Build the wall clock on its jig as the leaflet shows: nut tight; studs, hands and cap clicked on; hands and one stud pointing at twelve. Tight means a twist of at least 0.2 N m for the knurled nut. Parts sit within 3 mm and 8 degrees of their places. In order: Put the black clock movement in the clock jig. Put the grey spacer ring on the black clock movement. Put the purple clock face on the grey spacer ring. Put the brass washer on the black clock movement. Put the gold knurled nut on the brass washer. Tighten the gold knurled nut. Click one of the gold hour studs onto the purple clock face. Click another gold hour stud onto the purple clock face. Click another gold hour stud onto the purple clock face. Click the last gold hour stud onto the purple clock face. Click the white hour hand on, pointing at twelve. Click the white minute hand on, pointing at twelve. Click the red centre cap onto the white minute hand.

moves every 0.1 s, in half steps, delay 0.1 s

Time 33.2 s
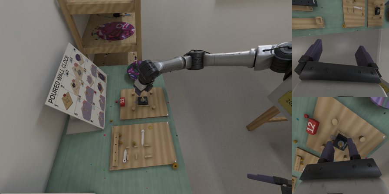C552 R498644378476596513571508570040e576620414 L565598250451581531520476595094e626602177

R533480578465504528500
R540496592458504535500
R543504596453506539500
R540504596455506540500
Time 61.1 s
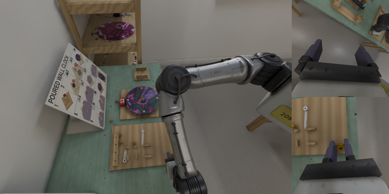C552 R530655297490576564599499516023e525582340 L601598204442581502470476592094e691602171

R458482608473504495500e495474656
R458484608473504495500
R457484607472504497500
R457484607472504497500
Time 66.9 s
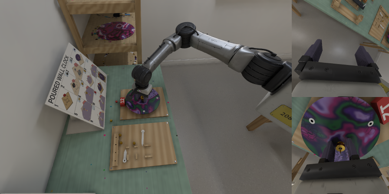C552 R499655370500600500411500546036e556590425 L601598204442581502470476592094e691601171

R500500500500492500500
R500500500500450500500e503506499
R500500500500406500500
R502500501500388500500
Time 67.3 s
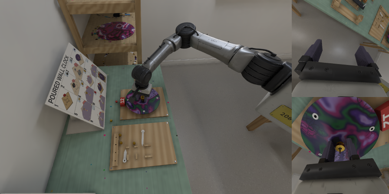C552 R499655370500600500400500500036e557590426 L601598204442581502470476592094e691602171

R502500501500384500500
R501500503500384500500
R499500502500384500500
R500500500500384500500
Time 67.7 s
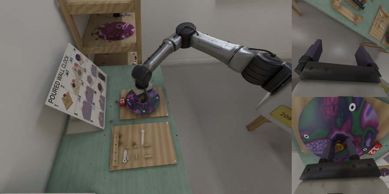C552 R499655371500600500428500430036e557590426 L601598204442581502470476592094e691602171

R500498500500382500500
R502498501500384500500e502506501 Le502500501
R502500501500384500500
R500500500500384500500
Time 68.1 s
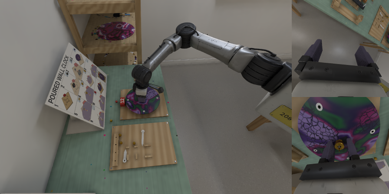C552 R499655371500600500509500400036e557590426 L601598204442581502470476592094e691602171

R499502502500384500500
R499500502500384500500
R502498501500384500500
R502498501500384500500
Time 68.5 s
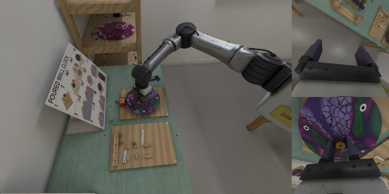C552 R499655371500600500583500444036e557590426 L601598204442581502470476592094e691602171

R500500500500384500500
R500500500500384500500e502506501 Le502500501
R500500500500382500500
R500498500499382502500
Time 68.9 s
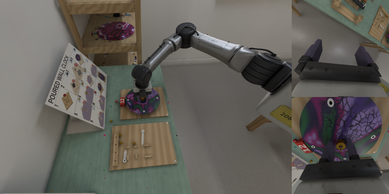C552 R499655371500600500596500529036e557590426 L601598204442581502470476592094e691602171

R501500503500384500500
R501500503500384500500
R500500500500384500500
R500500500500384500500
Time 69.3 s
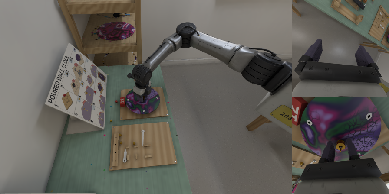C552 R499655372500600500538500592036e557590426 L601598204442581502470476592094e691602171

R500500500500384500500e504504500
R501500503500384500500
R501498503500392500464
R500500500500434500500
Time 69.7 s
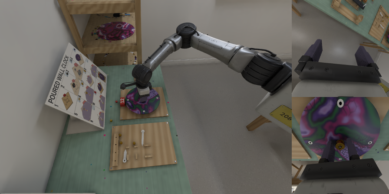C552 R500655372500600500455500589036e558590426 L601598204442581502470476592094e691602171

R498500499500476500500
R500500500500496500500
hold
hold
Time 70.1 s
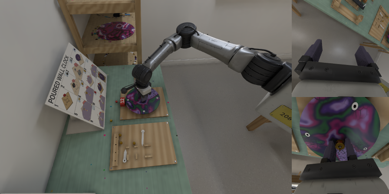C552 R500654372500600500446500584025e557590426 L601598204442581502470476592094e691602171

hold
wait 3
R499500502500550500500
R499500502500598500500
R499502502500614500500
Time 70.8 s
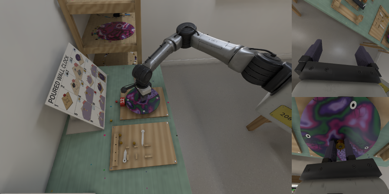C552 R500654372500600500469500595024e557590426 L601598204442581502470476592094e691602171

R499502502500616500500
R499502502500618500500e502506501 Le502500501
R499502502502618501500
R499502502502618501500
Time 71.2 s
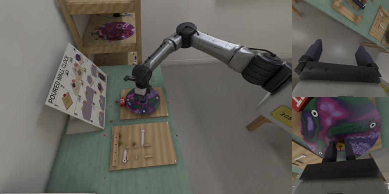C552 R500655372500600500553500585024e557591426 L601598204442581502470476592094e691602171

R499500502500618500500
R499500502500616500500
R499502502500616500500
R499502502502616501500
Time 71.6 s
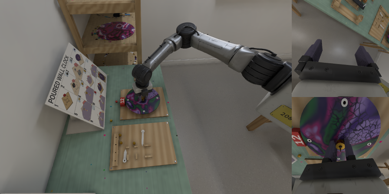C552 R500655372501600500599499513024e557590426 L601598204442581502470476592094e691602171

R499502502502618501500e503504499
R499502502500618500500
R499502502500616500500
R499502502502616501500
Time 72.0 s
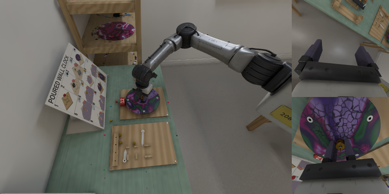C552 R500655372501600500573499432024e558590426 L601598204442581502470476592094e691602171

R497502501502618501500
R497502501500618500500
R499502502500618500500e502506501 Le502500501
R499502502502618501500
